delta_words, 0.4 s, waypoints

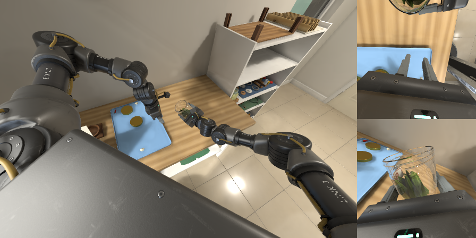R 40 573 494, -52 28 81, 64 -50 58, 82. L -97 541 404, 23 97 4, 26 -2 -97, 32. Base. Head 26 53. Camera 720, 0 80 59, 100 0 0

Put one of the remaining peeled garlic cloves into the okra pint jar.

R left 11 down 4 near 3 tipnear 2 cw 3 tipleft 10 close 11 L left 88 down 54 near 77 tipnear 2 ccw 7 tipleft 9 open 4
